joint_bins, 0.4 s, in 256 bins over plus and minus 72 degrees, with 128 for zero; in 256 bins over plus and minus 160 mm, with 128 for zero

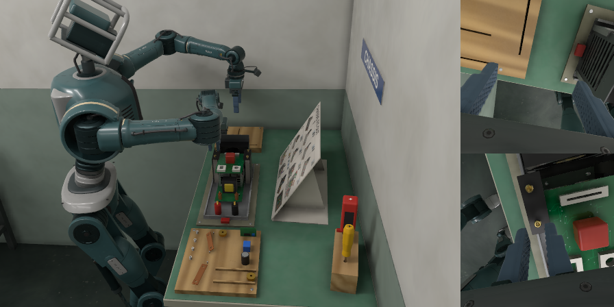R joints 89 5 -98 92 -93 75 11, 403 81 153, 4 11 -99, 97 -23 1, 18. L joints 102 49 -105 84 -82 84 -160, 524 298 215, 0 0 -100, -24 -97 0, 84. Torso joints 451. Base. Camera 308 -1383 995, 9 85 -51, 99 -13 -4

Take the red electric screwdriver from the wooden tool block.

128 128 128 128 128 128 128 43 128 128 128 128 128 128 128 195 128 132 116 134
